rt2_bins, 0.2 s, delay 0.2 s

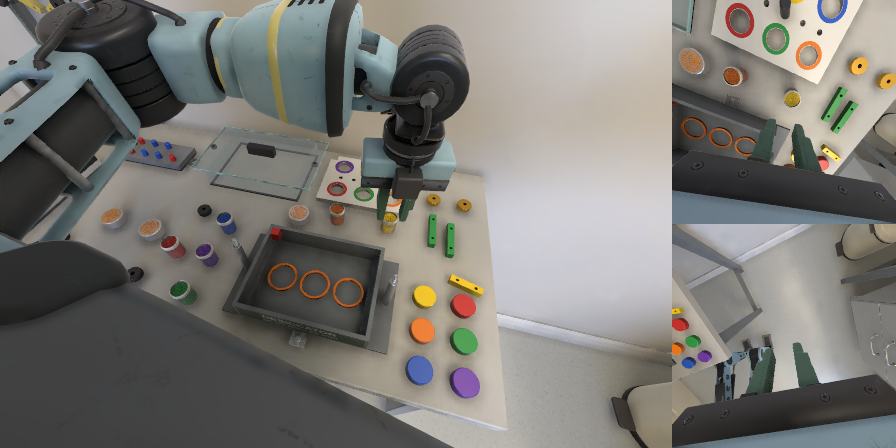R 373 -367 182, 0 0 -100, 0 -100 0, 26. L 498 60 92, 0 0 -100, 34 -94 0, 24. Base. Camera 209 30 430, 55 24 -80, 40 -91 0

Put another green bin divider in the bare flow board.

0 128 128 128 128 128 128 195 142 96 124 129 128 115 199 128 128 128
